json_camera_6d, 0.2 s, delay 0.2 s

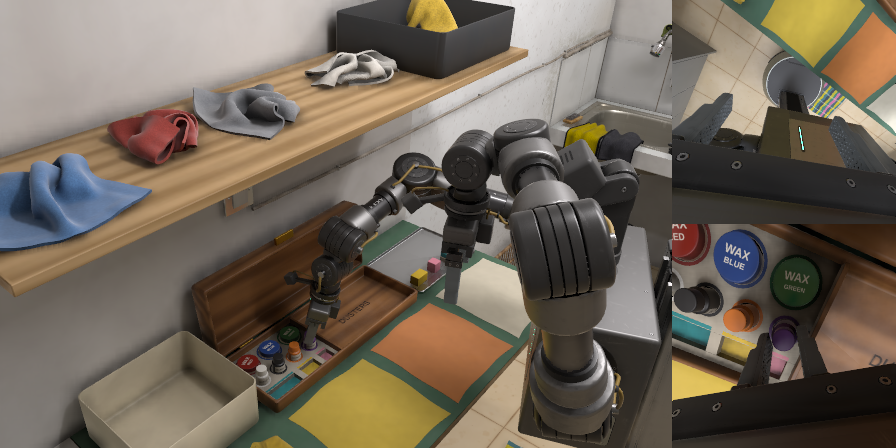R -61 264 1510, -26 81 53, 11 -52 85, 29. L 199 83 1035, 0 85 52, 32 -49 81, 110. Base. Camera 1060, 0 -86 -52
{"right": {"position": [-0.061, 0.264, 1.510], "rotation": [-0.960, -0.276, -0.043, 0.111, -0.515, 0.850], "gripper": 0.029}, "left": {"position": [0.199, 0.083, 1.035], "rotation": [-0.947, -0.166, 0.276, 0.322, -0.492, 0.809], "gripper": 0.110}, "base": [0.000, 0.000, 0.000]}

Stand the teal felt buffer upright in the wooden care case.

{"right": {"position": [-0.057, 0.242, 1.503], "rotation": [-0.960, -0.274, -0.046, 0.106, -0.516, 0.850], "gripper": 0.029}, "left": {"position": [0.199, 0.083, 1.035], "rotation": [-0.947, -0.167, 0.276, 0.322, -0.491, 0.809], "gripper": 0.110}, "base": [0.000, 0.000, 0.000]}
